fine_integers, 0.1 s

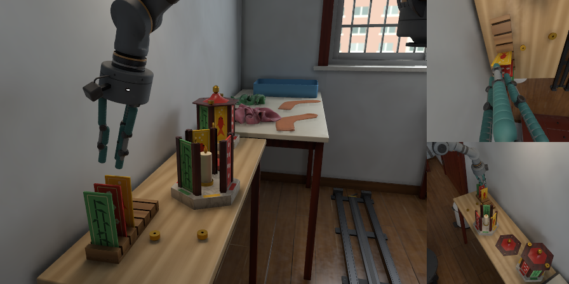R 788 25 961, 27 2 -96, -80 -55 -23, 30. Base. Camera 397 611 1214, 26 -91 -31, -96 -27 -1
78754,2469,96142,-26218,14137,-3476,2961,0,0,0

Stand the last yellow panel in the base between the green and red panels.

78741,2476,96064,-26230,14104,-3474,2961,0,-16,1
